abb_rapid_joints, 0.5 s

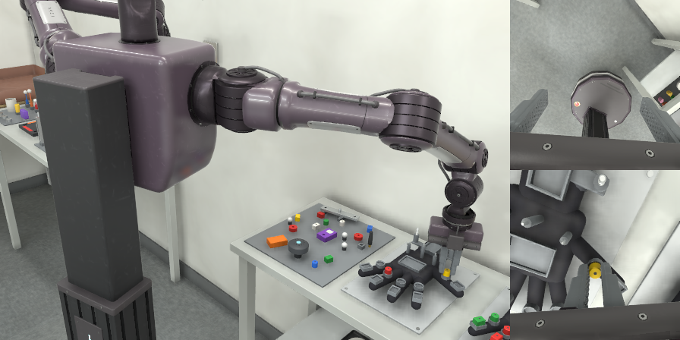R joints 93 81 -124 71 -61 10 71, 378 -606 71, 0 0 -100, 20 -98 0, 13. L joints 146 53 -140 117 -76 27 166, 423 286 315, 0 0 -100, 39 -92 0, 110. Torso joints 799. Base. Camera -679 -684 747, 79 45 -41, 50 -87 1
T_ROB_R: MoveAbsJ [93.2,81.0,-123.7,71.3,-60.7,9.9,71.3], vmax, fine, tool0;
T_ROB_R: g_MoveTo 13.4;
T_ROB_L: MoveAbsJ [146.4,53.5,-139.7,116.9,-75.9,26.7,165.7], vmax, fine, tool0;
T_ROB_L: g_MoveTo 110.0;
Set_torso [799.4];
Set_base [0.0,0.0,0.0];

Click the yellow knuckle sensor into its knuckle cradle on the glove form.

T_ROB_R: MoveAbsJ [93.9,81.5,-123.3,71.9,-61.6,9.4,71.0], vmax, fine, tool0;
T_ROB_R: g_MoveTo 28.4;
T_ROB_L: MoveAbsJ [146.6,53.6,-139.7,117.1,-75.9,26.7,165.6], vmax, fine, tool0;
Set_base [0.1,0.1,0.0];
